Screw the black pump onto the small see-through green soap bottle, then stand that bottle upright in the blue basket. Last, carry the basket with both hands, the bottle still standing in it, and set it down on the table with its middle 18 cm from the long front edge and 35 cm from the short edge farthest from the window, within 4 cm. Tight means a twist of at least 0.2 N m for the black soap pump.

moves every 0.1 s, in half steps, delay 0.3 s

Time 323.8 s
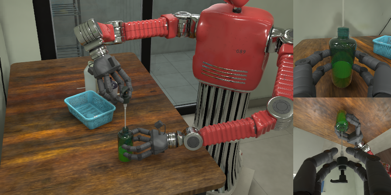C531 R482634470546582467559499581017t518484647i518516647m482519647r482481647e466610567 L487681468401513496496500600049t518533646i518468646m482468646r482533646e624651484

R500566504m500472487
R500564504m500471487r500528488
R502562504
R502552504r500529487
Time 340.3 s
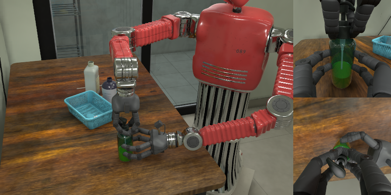C531 R486664469499600500599501513000t520496646i518502644m482508645r482500643e479612550 L487680469401513498498500600047t518531646i518468646m482468646r482531645e623649483

Rt498521487i500474482m500468481r500523484 L502498499
Rt498506495i500492493m500485492r500506495
Rt498488500i500514501m500507500r500485502
Rt499482500i500522502m500515501r500477503
Rt499482502i500527503r500476504
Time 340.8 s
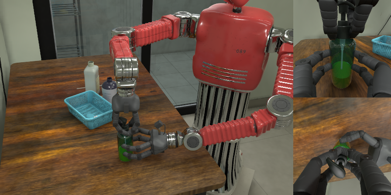C531 R486664468499600500599501511000t521495646i518501644m482509645r482500643e479612550 L487680469401513498498500600047t518531646i518468646m482468646r482531645e623649483

Rt499484502i500530504m500513502r500471506
Rt499495501i500516502m500505501r500481503
Rt499500501i500502501m500501501r500496501
Rt500502500i500495500r500503500
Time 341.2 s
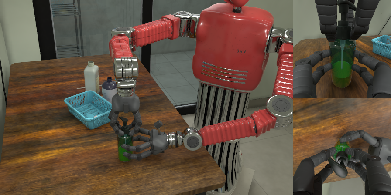C531 R486664468499600500599501510026t519478646i518520646m482521646r482483645e479612550 L487681468401513497497500600047t518531646i518468646m482468646r482531645e623649483

Rm500499500
hold
hold
Rt500503500i500497500m500496500r500503500 Lt500487497i500521494m500521495r500480495
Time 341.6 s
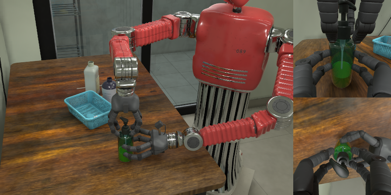C531 R486664468499600500600501510034t519476647i518526647m482524647r482475647e479611550 L487681468401512497497500600047t518531646i518468646m482468646r482531645e624651484

Rt500505500i500495500m500495500r500505500 Lt500501500i500501500m500501500r500499500
Rm500495500r500505500 Li500499500m500499500r500501500
Rt500505500i500495500m500495500r500505500
Rt500505500i500495500m500495500r500505500 Lt500499500i500501500m500501500r500499500
Rt500505500i500495500m500495500r500505500 Lt500500499i500501500m500501500r500499500
